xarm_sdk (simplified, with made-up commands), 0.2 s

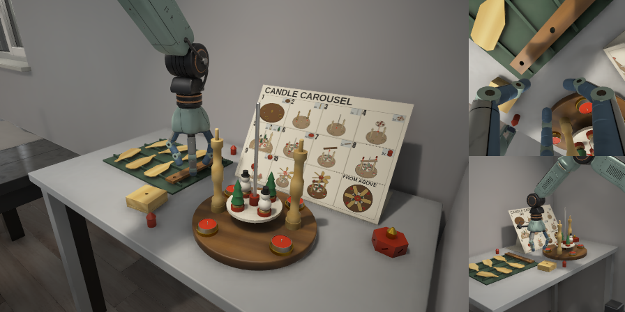R 557 54 80, 0 0 -100, 20 -98 0, 60, tips 0 -38 147, 33 19 146, -33 19 147. Base. Camera 46 -404 399, 77 50 -40, 55 -84 1
arm.set_servo_cartesian([557.0, 54.2, 79.8, 180.0, 0.2, 11.6])
arm.set_gripper_position(356)
arm.move_thumb(0.0, -37.9, 146.7)
arm.move_index(32.5, 18.8, 146.4)
arm.move_middle(-32.8, 19.0, 146.7)
base.move(0.0, 0.0, 0.0)

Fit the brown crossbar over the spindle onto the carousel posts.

arm.set_servo_cartesian([606.3, 77.5, 86.8, 180.1, 0.0, -2.1])
arm.move_thumb(0.0, -38.4, 146.6)
arm.move_index(33.1, 19.0, 146.3)
arm.move_middle(-32.9, 19.1, 146.6)
base.move(0.0, -0.1, 0.0)
